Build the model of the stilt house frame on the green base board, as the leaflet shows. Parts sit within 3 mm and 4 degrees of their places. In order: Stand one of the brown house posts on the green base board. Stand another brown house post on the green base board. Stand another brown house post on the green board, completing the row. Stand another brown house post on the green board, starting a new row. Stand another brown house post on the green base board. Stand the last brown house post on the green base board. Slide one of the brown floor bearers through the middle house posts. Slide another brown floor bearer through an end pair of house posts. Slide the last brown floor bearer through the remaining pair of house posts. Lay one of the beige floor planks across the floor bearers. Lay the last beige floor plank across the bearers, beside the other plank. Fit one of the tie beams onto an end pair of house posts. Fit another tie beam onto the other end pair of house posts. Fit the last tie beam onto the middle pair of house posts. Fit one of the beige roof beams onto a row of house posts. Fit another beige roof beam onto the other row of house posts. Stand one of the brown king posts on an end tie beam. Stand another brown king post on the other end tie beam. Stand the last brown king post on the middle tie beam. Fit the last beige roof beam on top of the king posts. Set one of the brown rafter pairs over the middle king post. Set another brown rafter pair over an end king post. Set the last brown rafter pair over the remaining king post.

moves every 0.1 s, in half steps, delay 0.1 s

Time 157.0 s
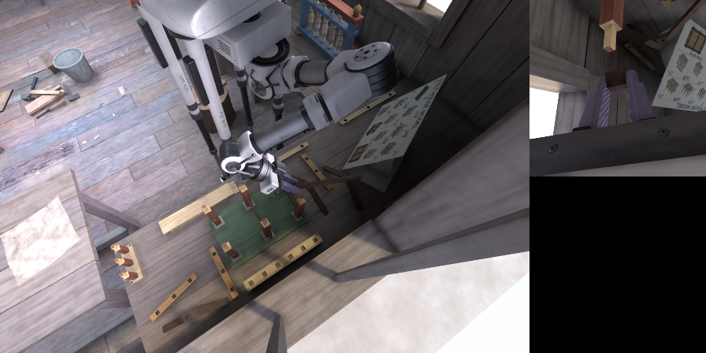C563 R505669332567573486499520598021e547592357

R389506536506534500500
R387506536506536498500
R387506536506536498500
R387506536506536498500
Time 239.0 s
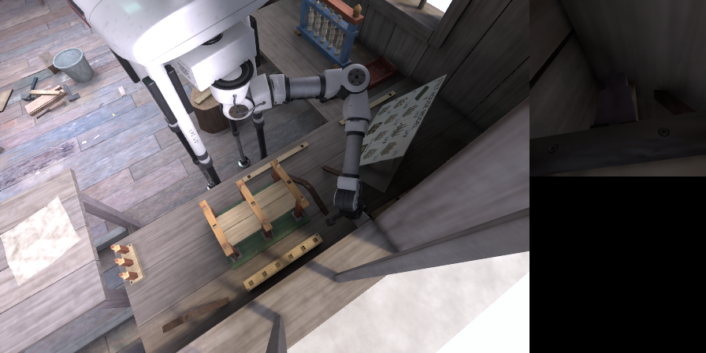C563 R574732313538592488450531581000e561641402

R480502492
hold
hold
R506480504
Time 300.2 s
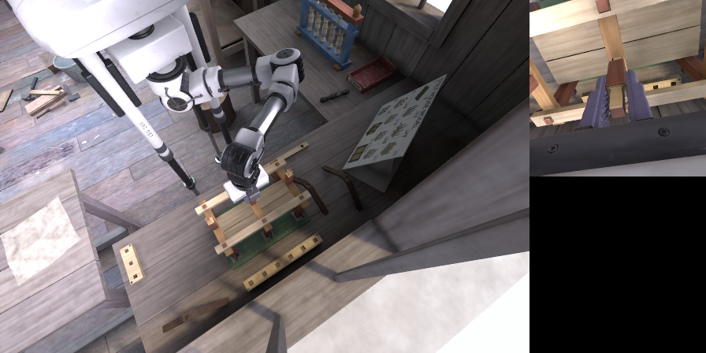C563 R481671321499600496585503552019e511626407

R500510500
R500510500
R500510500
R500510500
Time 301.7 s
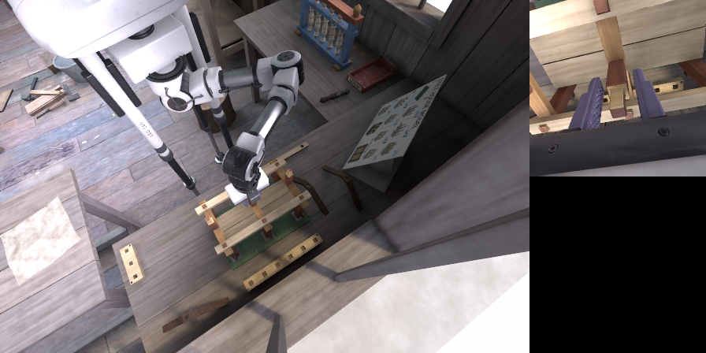C563 R481675321499600496585503552036e512628407

hold
hold
hold
hold
R500474500
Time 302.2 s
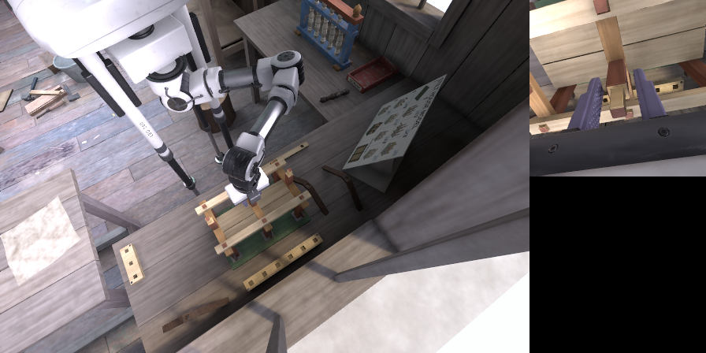C563 R481675321499600496585503552036e512628407

R500448500
R500418502
R502408510500494500508e486440510
R511432538500474500500e485446546
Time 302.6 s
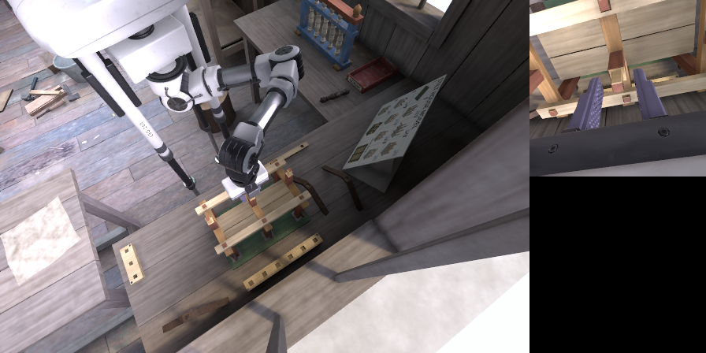C563 R481658323499600496583503555036e510620407

R521472570500452500500e484466582
R528514593500440500500
R530540599500434502500
R528554599500434502500
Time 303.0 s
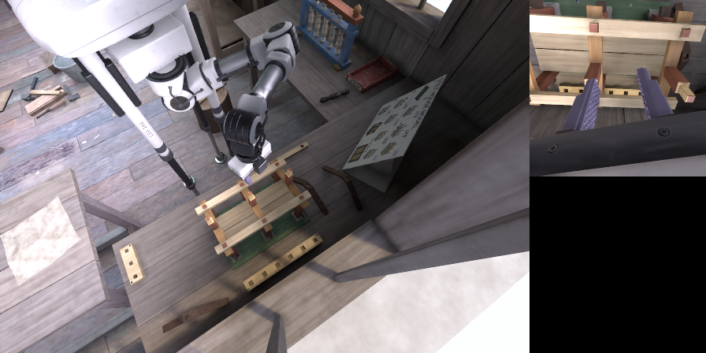C563 R486660339500600496557504582044e506617427

R528556597500434500500
R528556597502434500500
R528556599502434500500
R526556599500434500500
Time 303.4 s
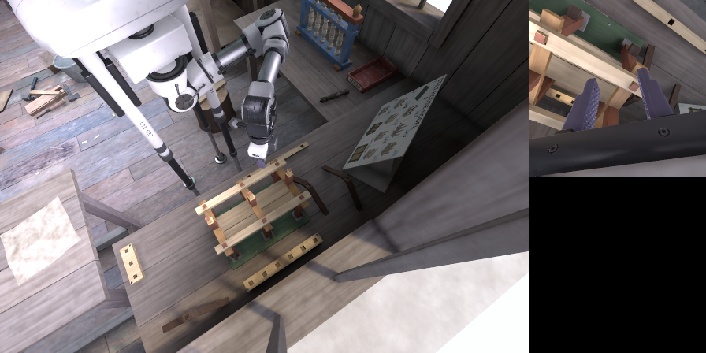C563 R492672359501600496513504599044e498622450

R526554597500434500500
R526558593500436502500
R526566589502440502500
R521578576502448500500
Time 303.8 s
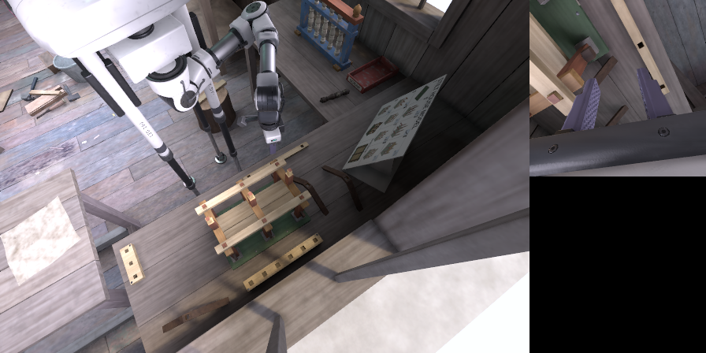C563 R498684378500600496468504595044e485628469

R517590560502460498500
R511598538500474500500
R506600522500486500500
R502582510
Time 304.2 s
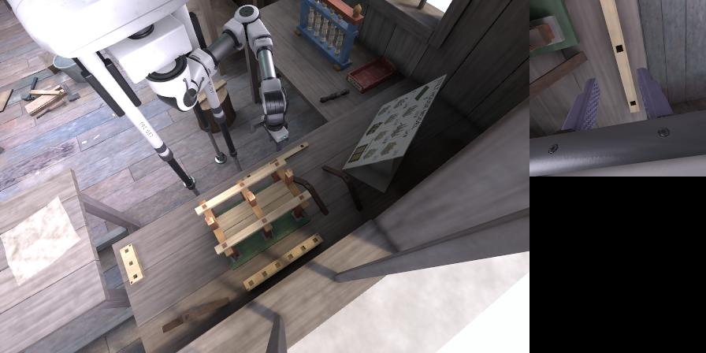C563 R501704387501600496448504585044e479637476

R502558502
R500530498
R500510500
hold
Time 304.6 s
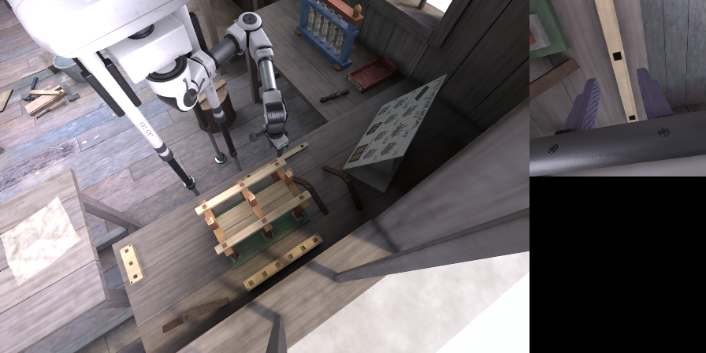C563 R501712387501600497448504585044e479640476

hold
hold
R502522498
R502544498
R500562498e506540492
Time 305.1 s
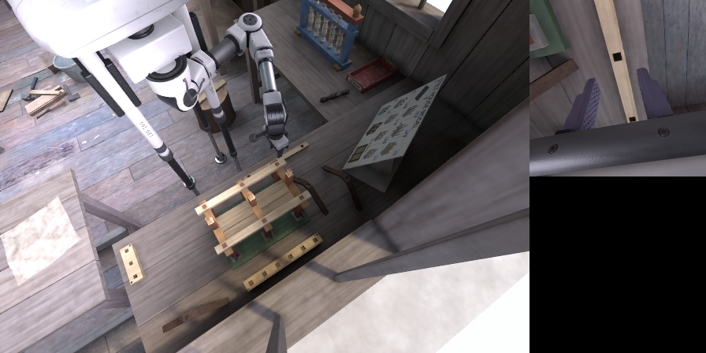C563 R501716387501600497448504585044e480642476

R500568500
R500570500
R500566500
R498554500
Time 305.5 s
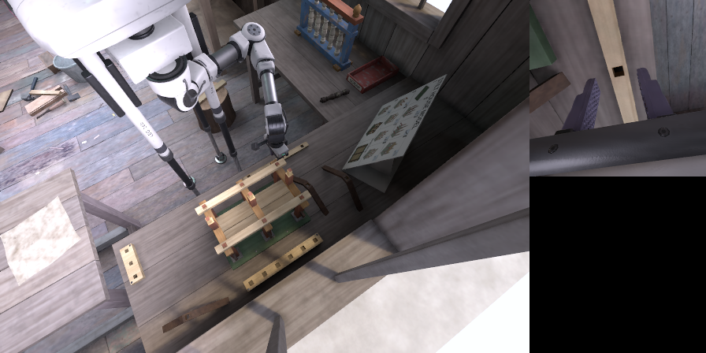C563 R501731387501600497448503585044e481650474

R500538500
R500520502
hold
R500500500
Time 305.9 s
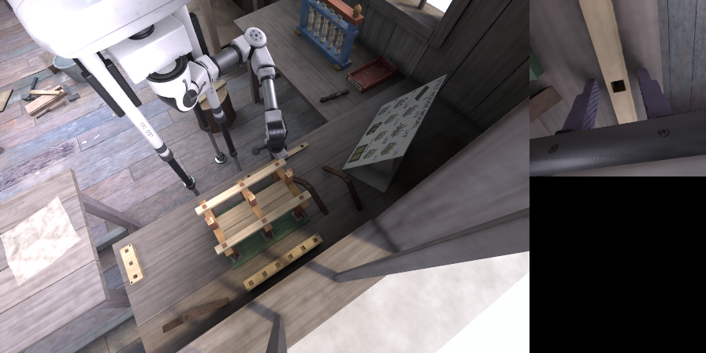C563 R501736387501600497448504585044e481653474

R500500500500500500460
R500500500500500500460
R500500500500500500460
R500498500500500500460
hold
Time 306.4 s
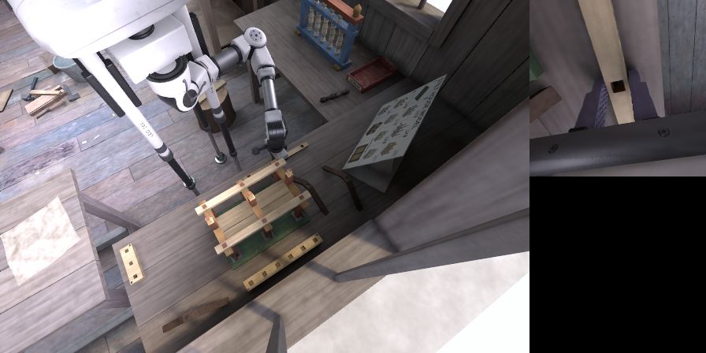C563 R501736387501600497448504585023e481653474

R500500500
hold
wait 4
R500474500e498490502
R500446500e496476506
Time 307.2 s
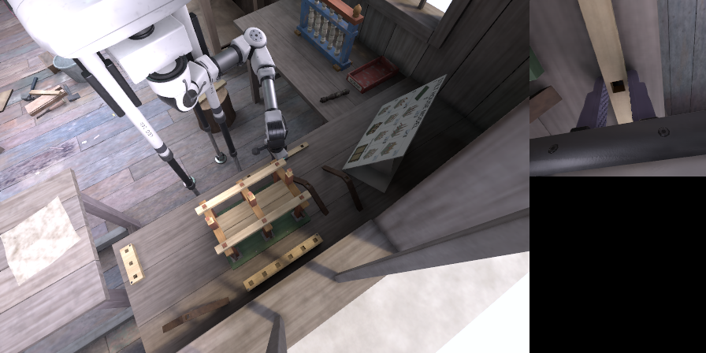C563 R501733387501600497448504585023e481652474

R500416500e496458506
R500398500e496444506
R500384498
R498384492
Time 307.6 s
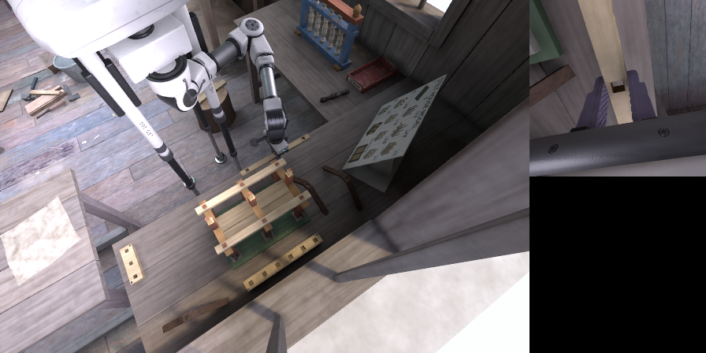C563 R501714387501600497448504585023e480641476

R492386478e510444486
R489394460e527452470
R483404438e545452451
R479416422e557454433
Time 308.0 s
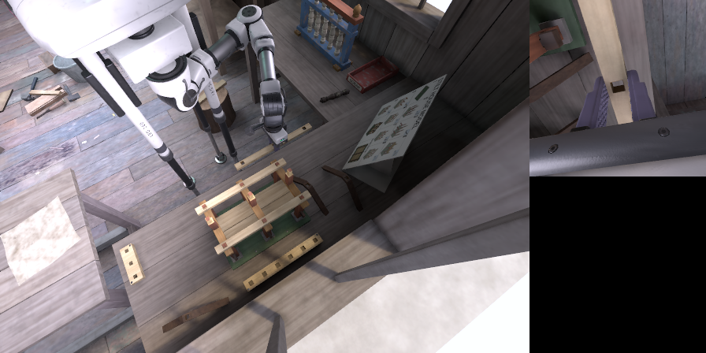C563 R499692380501600497448503585023e485630470

R476426412
R474434407
R472436405
R474436403
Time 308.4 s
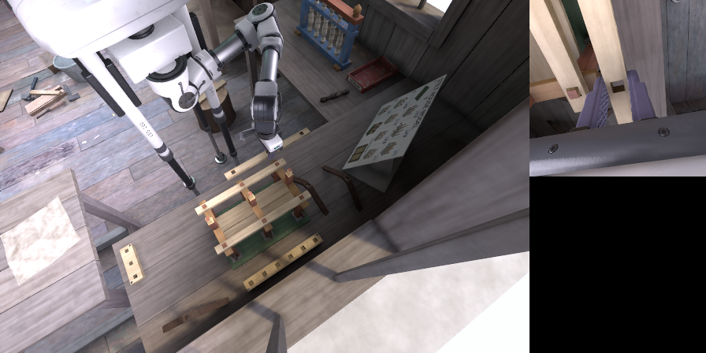C563 R493677361500600497448503585023e497621453

R474436403
R472436405
R472436405
R472436405
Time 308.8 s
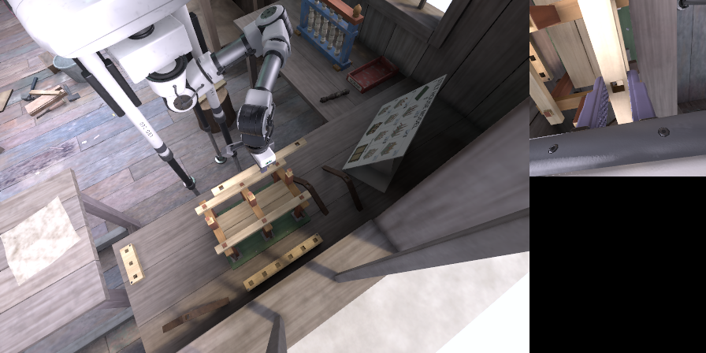C563 R487664341499600497448502585023e503611431

R472446403e516478392
R472462407e518502394
R479496432e513512422
R489522462e509514460
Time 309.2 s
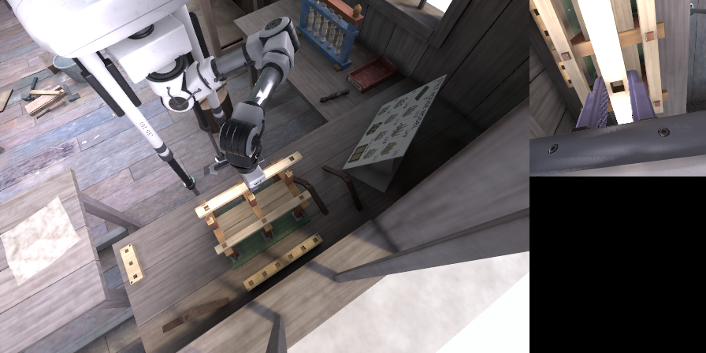C563 R481657324498600497448501586023e506609411

R496524486
hold
hold
hold
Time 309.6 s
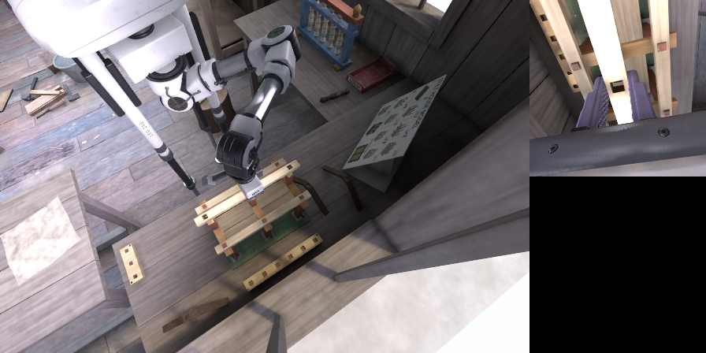C563 R481660322498600497448502585023e507611409

R502502502
R502506502
R500510500
R500510500
R500510500
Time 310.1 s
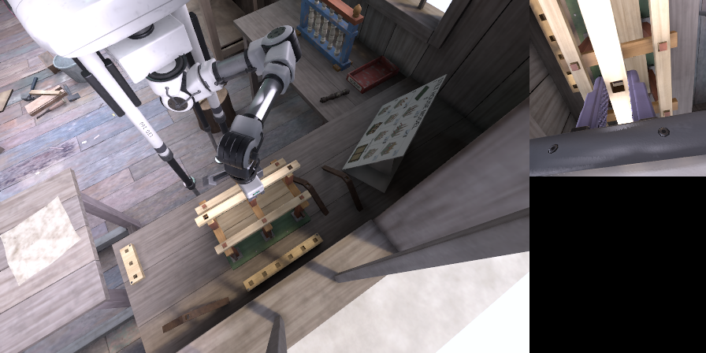C563 R481661322498600497448502585023e507611409

R500510500
R500510500
R500510500
R500510500
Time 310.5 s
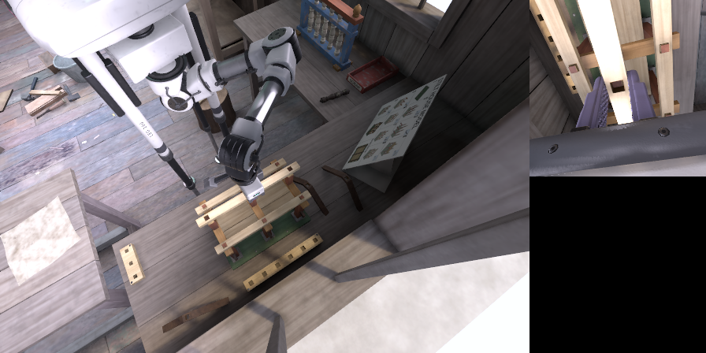C563 R481664322498600497448502585023e508612409

R500510500
R500510500
R500510500
R500510500
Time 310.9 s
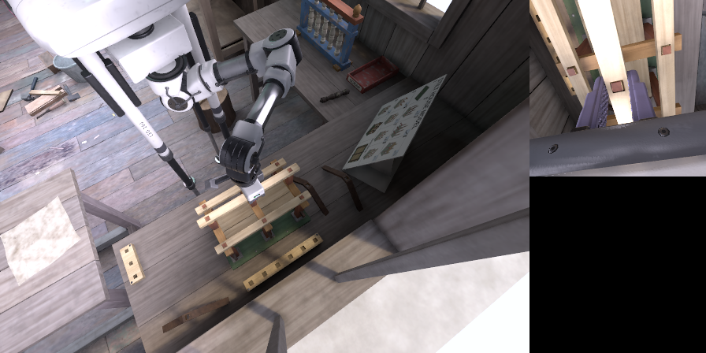C563 R481665322498600497448502585023e508613409

R500510500
R500510500
R500510500
R500508500
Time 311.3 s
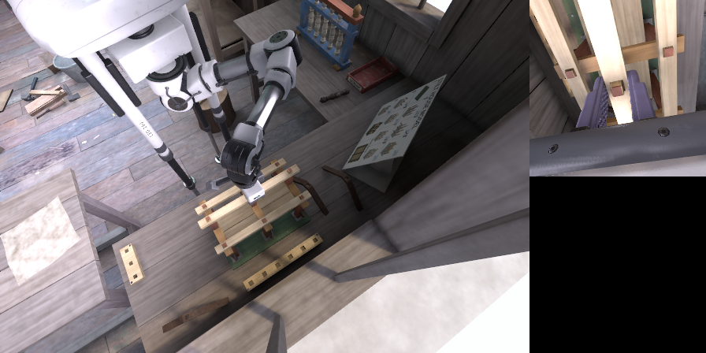C563 R481668322498600497448502585023e508614409

hold
hold
R500502500500500500515
hold
hold
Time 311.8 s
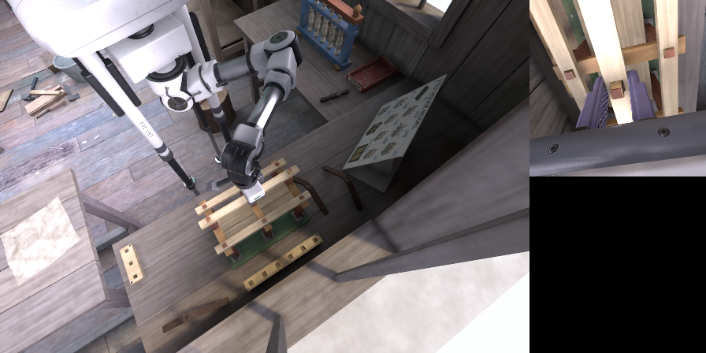C563 R481668322498600497448502585024e508614409

hold
hold
hold
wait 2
R500476500
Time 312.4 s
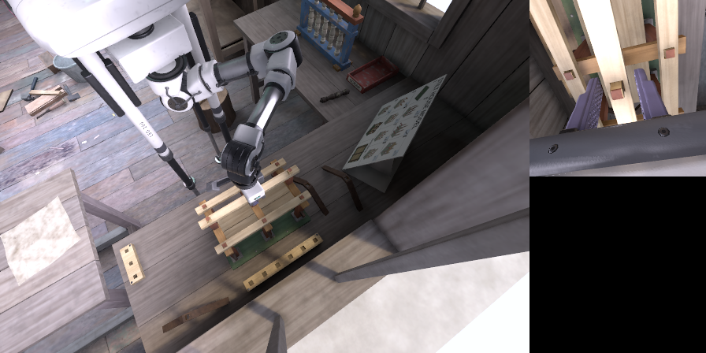C563 R481668322498600497448502585038e508614409

R502450502500498500504
R516426508500492500500
R536420515500482500500
R565448527500466500500
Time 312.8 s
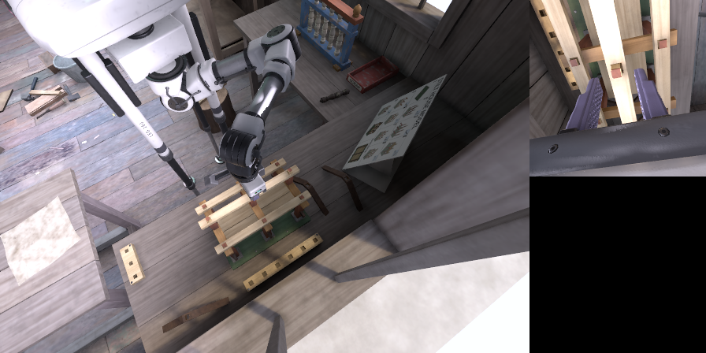C563 R484655323499600497443502582042e506609412

R589484538500454502500
R603510542500446502500
R605518542500444500500
R605520540502444498500
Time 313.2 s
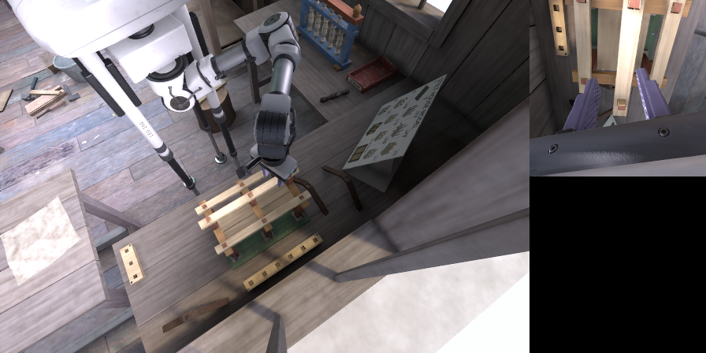C563 R504655331498600496418501557042e505609422

R605520542502446500500
R605518542500446500500
R603518542500446498500
R603518540500446498500
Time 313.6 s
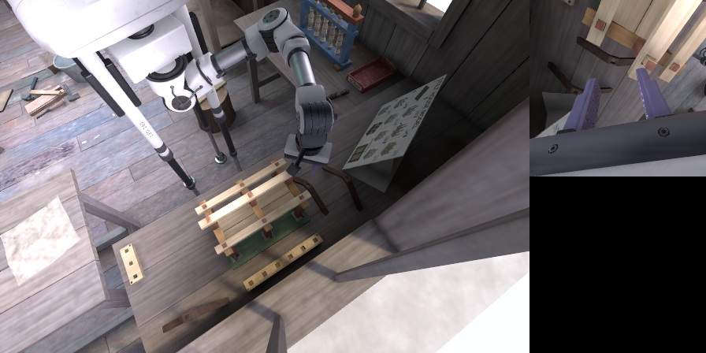C563 R526659340498600496402499520042e504611428

R605518540500446498500
R605518542500444500500
R605518542500444498500
R603524540502446498500
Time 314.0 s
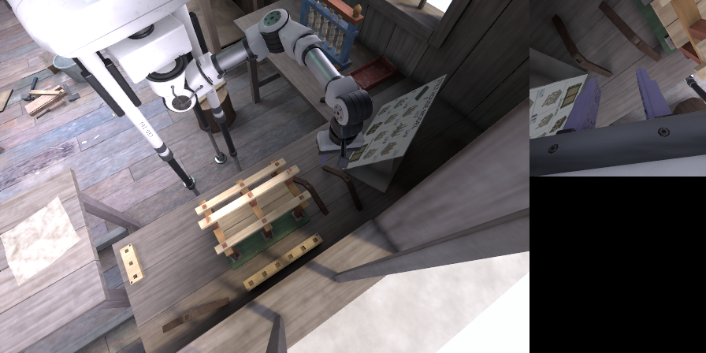C563 R548663349499600496402498481042e505613429

R597534536502450498500
R583558530500458498500
R566580525500466498500
R540598515500478500500
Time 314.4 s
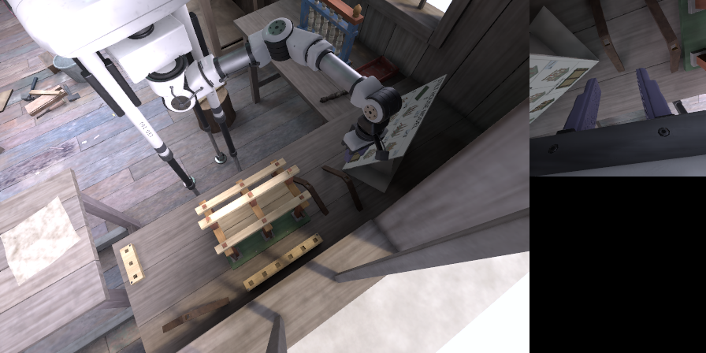C563 R566675356499600497413498451042e508619426

R520608506500490500500
R506612500
R500606500500500498500
R498584498
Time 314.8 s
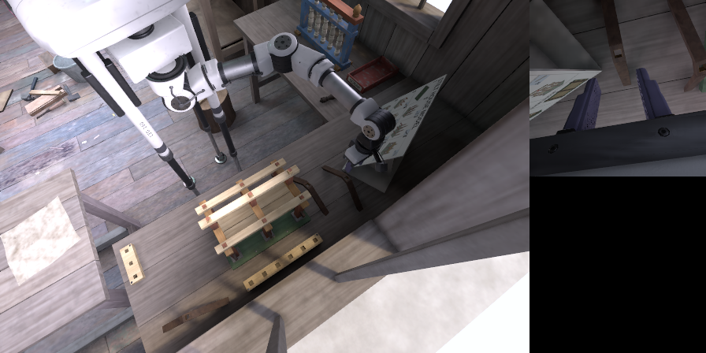C563 R569697356499600497415498447042e510630426

R500560498
R500530498
R500510500
hold
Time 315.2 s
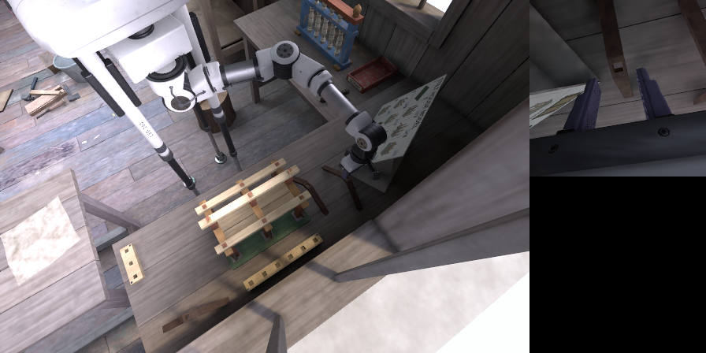C563 R568705356500600497415498447042e510634426

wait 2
R500516500
R498534500
R498548500
R500550500
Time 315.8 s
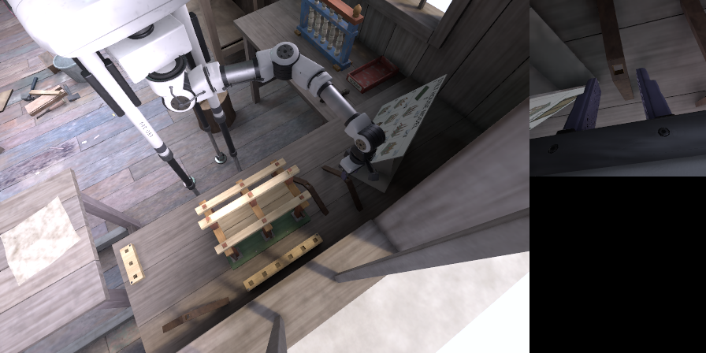C563 R568709356500600497415498447042e510637425

R500542500
R500530500
R500516500
hold
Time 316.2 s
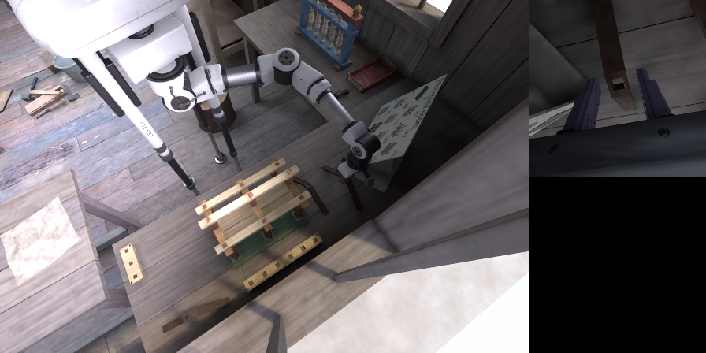C563 R568717356500600497415498447042e511640425

hold
R500498500500500500460
R500498500500500500460
R500500500500500500460
R500500500500500500462
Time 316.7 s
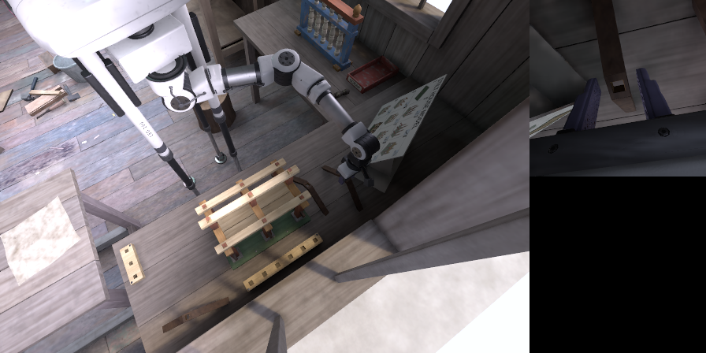C563 R568717356500600497415498447024e511640425

hold
hold
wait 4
R500476500
R500448500
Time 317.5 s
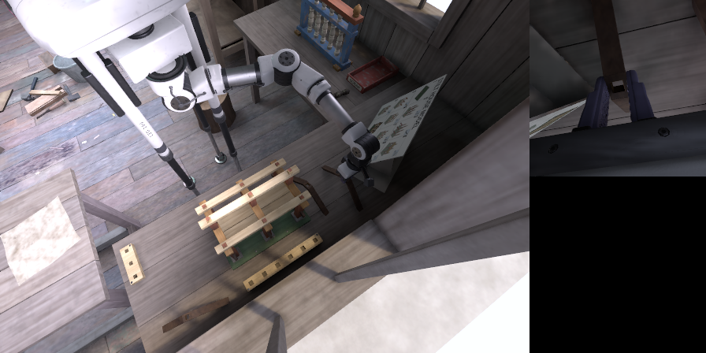C563 R568717356500600497415498447021e511640425

R500416500
R500398502
R500386500
R500384500
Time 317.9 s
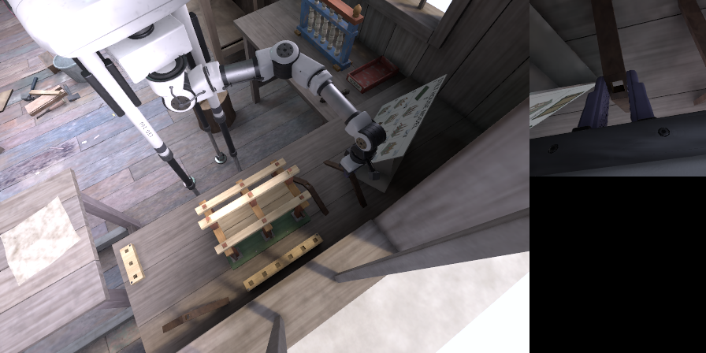C563 R568696356500600497415498447021e510629426

R500384500
R498384500
R486386494
R468394487
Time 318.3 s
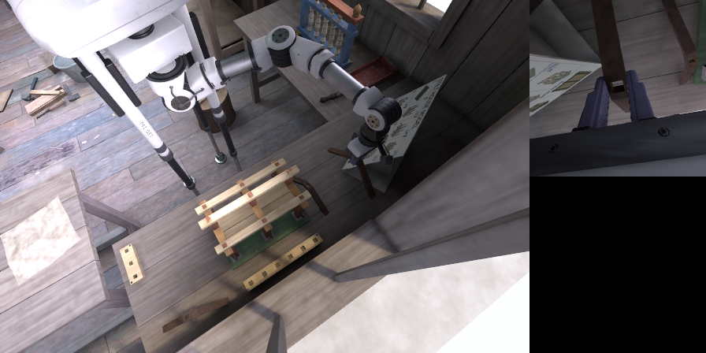C563 R568675356500600497415498447021e507618425

R442412477
R421434470
R405458464
R399474460
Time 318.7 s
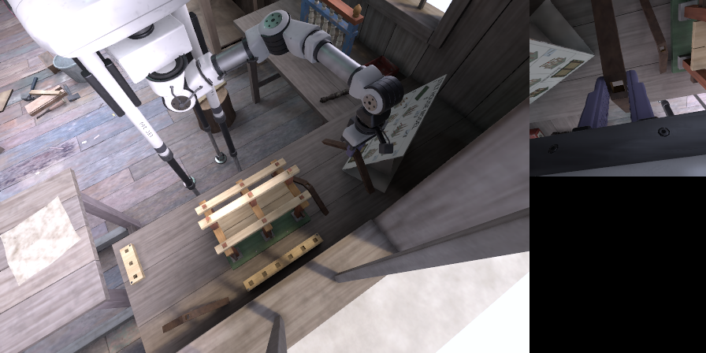C563 R555658351500600497415499447021e504608427

R395484458e494492508
R393484458e502506502
R395484458e502500496
R395484458
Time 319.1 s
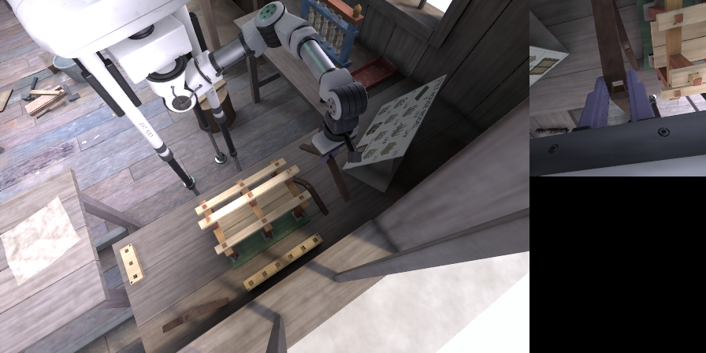C563 R533654343500600497415498447021e503607428

R393484458500502502500e502496480
R393482458e509506472
R395484456e507498466
R395484458e501482462
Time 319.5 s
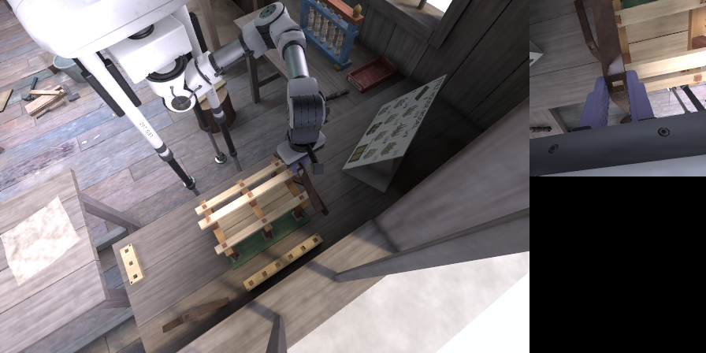C563 R511650334499600496415497448021e503606423

R393488458500500500500e505494454
R397494458e513512446
R409524462
R427550471
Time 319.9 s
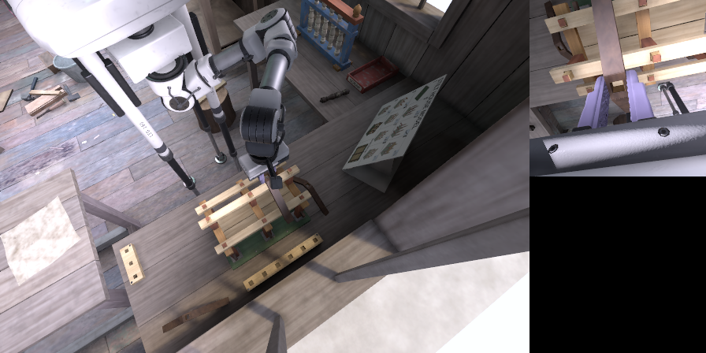C563 R487649324499600497415497448021e505606413

R454560483
R480552492
R496532498
hold
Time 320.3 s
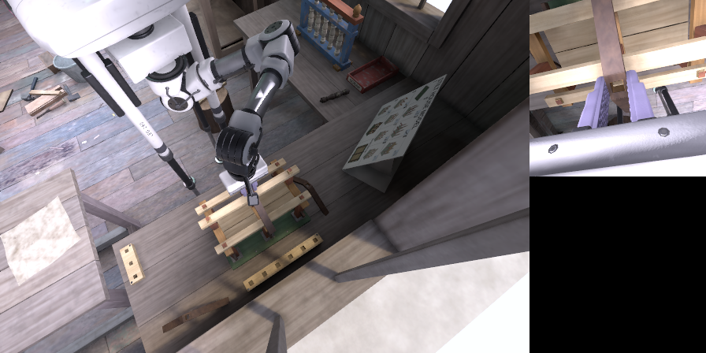C563 R480659322498600497415497448021e506609410

hold
hold
R500502500
R500504500
R500508498
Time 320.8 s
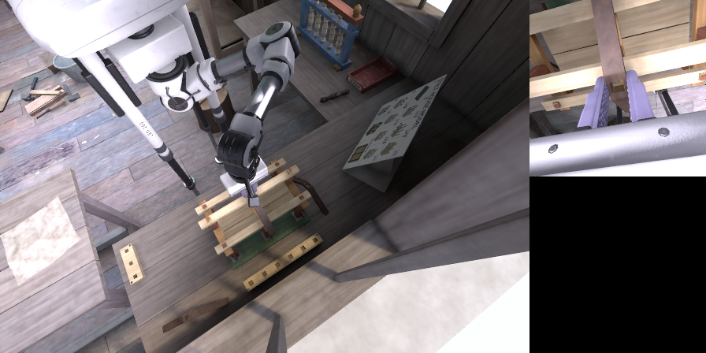C563 R480660322498600497415496448021e506609410

R500510498
R500510500
R500510502
R500510500
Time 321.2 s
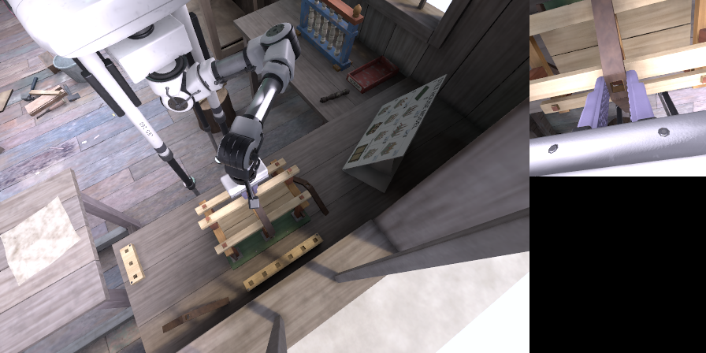C563 R480662322498600497415496448021e507610410

R500510500
R500510500
R500508500
R500506500
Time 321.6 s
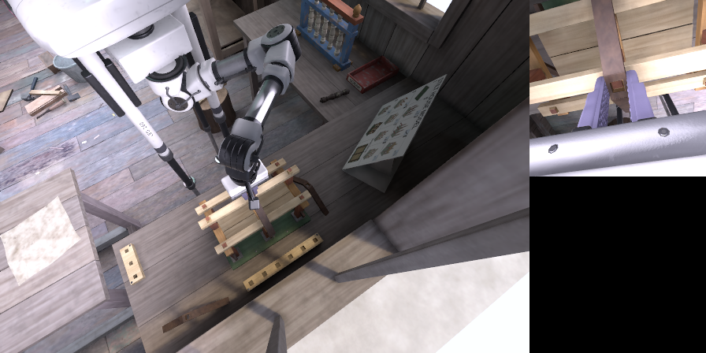C563 R480664322498600497415497448021e507611410

hold
hold
hold
R500500500500500500515
hold
